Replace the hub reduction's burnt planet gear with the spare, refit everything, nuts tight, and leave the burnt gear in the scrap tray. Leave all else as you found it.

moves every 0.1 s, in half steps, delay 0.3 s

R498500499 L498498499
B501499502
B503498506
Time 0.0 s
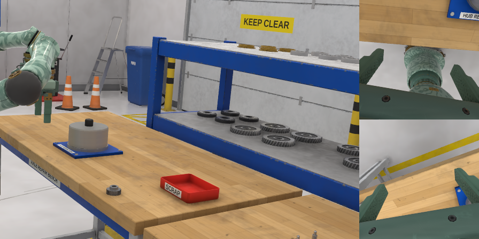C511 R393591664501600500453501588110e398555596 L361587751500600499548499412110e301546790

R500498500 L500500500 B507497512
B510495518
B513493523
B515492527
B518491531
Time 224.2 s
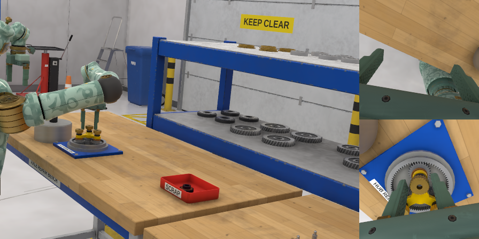C511 R418615749500600500585500552038e443563681 L328587818500600500577500436110e261555797

R500498498500382500500
R500498498500384500500
R498500500500384500500
R498500500500390500462
R500498500500432500500
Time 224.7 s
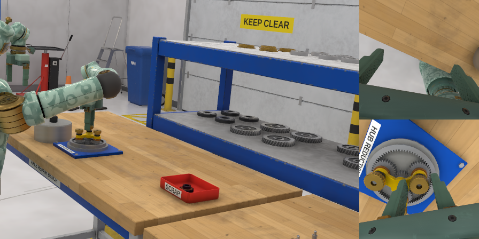C511 R418615749500600500491500600038e442559681 L328587818500600500577500436110e261555797

R498498500502476500500
hold
R498498500500510500500
R498498500500550500500
R498498500500594500500
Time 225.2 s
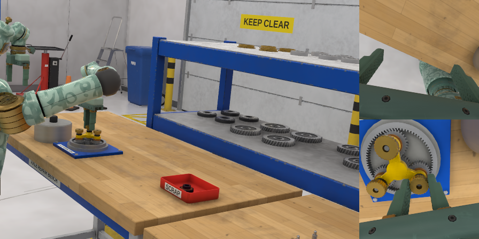C511 R418615749501600500433500574028e442558681 L328587818500600500577500436110e261555797

R500498500500614502500e506518503
R500498500500618500500
R500498500500616500500
R500498500500616500500
R498498500500616500500
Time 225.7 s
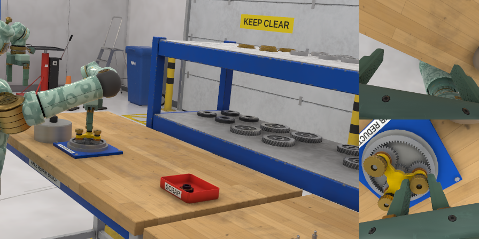C511 R418615749500600499498501600028e443561681 L328587818500600500577500436110e261555797

R498498498500616500500
R498498498500618500500
R498498498500618500500
R498498498500616500500
R498500498498616500500
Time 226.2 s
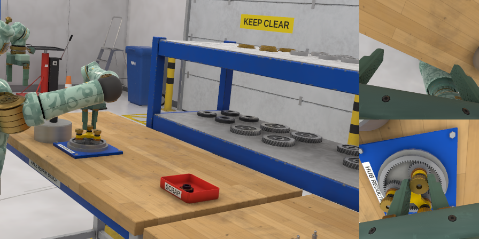C511 R418615749500600500589500546028e444564682 L328587818500600500577500436110e261555797

R498500498498618502500
R498500498500618502500
R498500498500618500500e503526506
R498500498498616500500
R498500498500616500500
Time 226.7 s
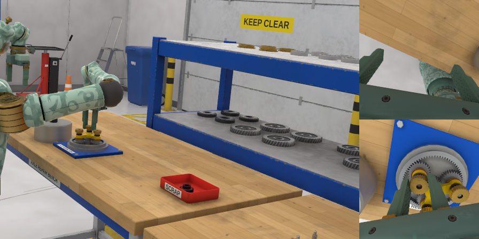C511 R418615749500600500580500440028e445569682 L328587818500600500577500436110e261555797

R498500498500616500500
R498500498498616502500
R498500500498618502500
R498500500498618500500
R498500500498616500500
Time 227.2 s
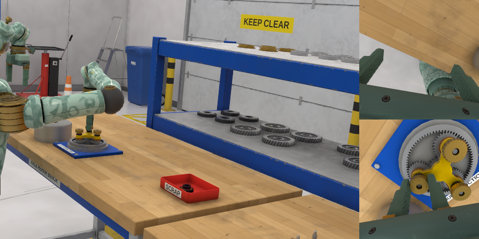C511 R419615749500600500481501402028e445575683 L328587818500600500577500436110e261555797

R498500500498616500500
R498500500500608500500
R498500500500568500500
R498500500500522500500
hold
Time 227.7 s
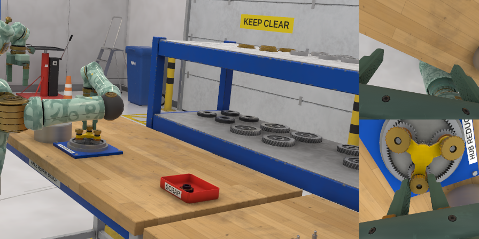C511 R418615749501600500401501484028e445581685 L328587818500600500577500436110e261555797

R498500500500500502500
hold
R498500500500500500510
hold
hold
hold
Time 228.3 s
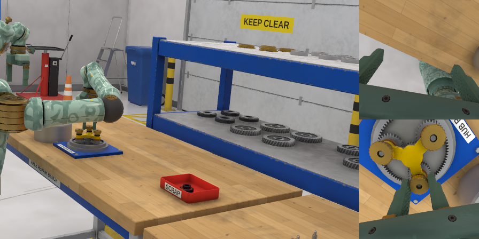C511 R418616749501600500400501494038e445581685 L328587818500600500577500436110e261555797

R500498498500492502500
R500498498500450502500
R500500498502406500500e503488494
R498498500502388500500
R498498500502384500500
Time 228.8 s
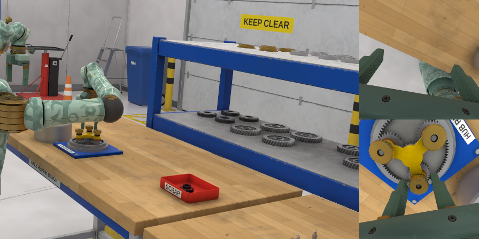C511 R418616749500600500405500467038e445580685 L328587818500600500577500436110e261555797

R500496500502382500500
R500498498500384500500
R500498498502384500500
R500498500502384500500
R500498500502382500500
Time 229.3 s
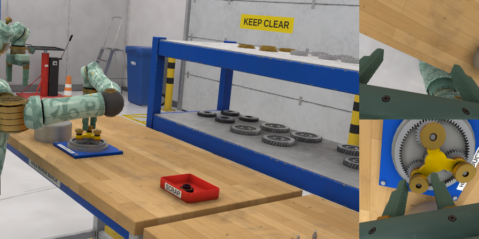C511 R418616749500600500477500403038e445574684 L328587818500600500577500436110e261555797

R498498500502384500500
R498498498502384500500
R500498498500384500500
R500498500500384500500
R498498500502384500500
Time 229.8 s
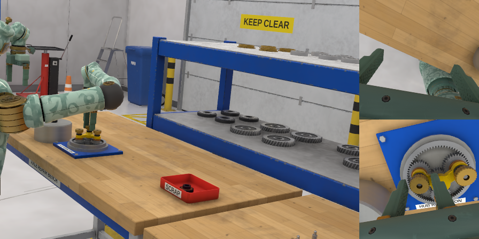C511 R418616749499600500577501437038e445568682 L328587818500600500577500436110e261555797

R498498498502384500500
R500498498502382500500
R500500500500382500500
R500498500500384500500
R498498500502384500500
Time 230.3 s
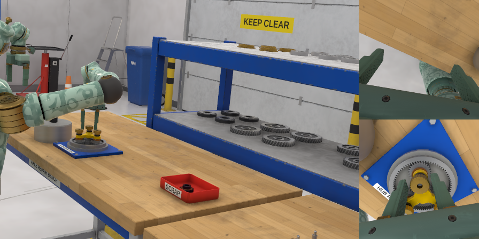C511 R418616749500600500591500542038e443564681 L328587818500600500577500436110e261555797

R500498498502384500500
R500498498500384500500
R500498500500384500500
R498500500500382500500
R498500500500392500462
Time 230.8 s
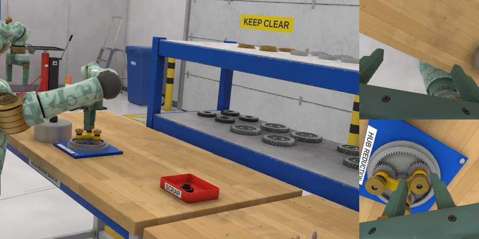C511 R418616749500600500502500600038e442560681 L328587818500600500577500436110e261555797

R498498498500434500500
R500498500502476500500
hold
R498498500500508500500
R498498500500550500500
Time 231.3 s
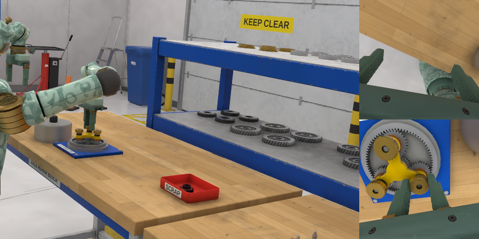C511 R418616749500600499433500574028e442558681 L328587818500600500577500436110e261555797

R498498500500596500500
R500498500500614500500
R500498500500616500500
R500498500500616500500e506518501
R500498500500618500500
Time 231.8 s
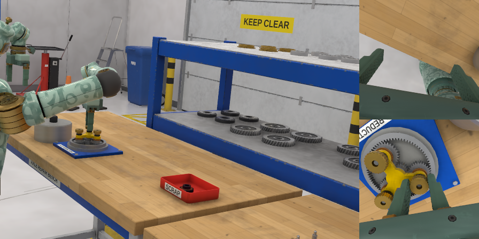C511 R418616749500600500497500600028e442559681 L328587818500600500577500436110e261555797

R500498500500618500500
R498498498498618500500
R498498498498618500500
R498498498500616500500
R498498498500616500500
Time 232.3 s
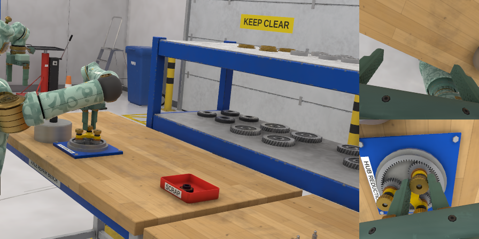C511 R418616749500600500583500555028e443564682 L328587818500600500577500436110e261555797

R498498498500616502500
R498498498500618502500
R498498498500616502500
R498498498500616502500
R496498498498618502500
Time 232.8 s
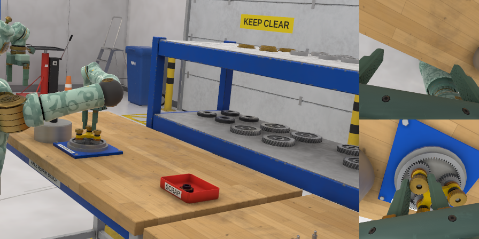C511 R418616749500600500580500440028e444568682 L328587818500600500577500436110e261555797

R496500498498618502500
R496500498500616500500e503528506
R496500498498618500500
R496500498498616500500
R498500500498616502500
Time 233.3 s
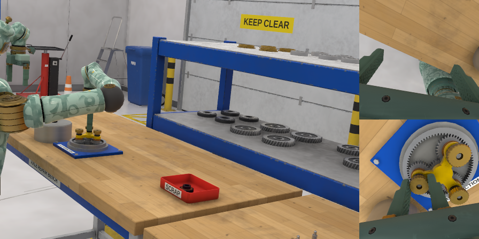C511 R419616749500600501491501400028e445573683 L328587818500600500577500436110e261555797

R498500500500618502500
R498500500498618500500
R498500500498608500500
R498500500500568500500
R498500500500522502500
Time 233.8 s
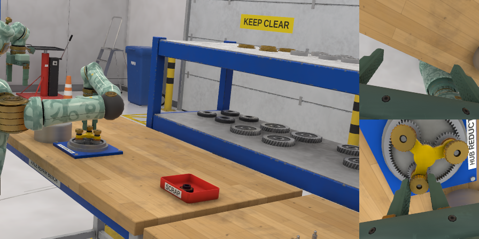C511 R418616749501600500403501474028e445579685 L328587818500600500577500436110e261555797

hold
hold
R498500500500500500510
hold
hold
hold
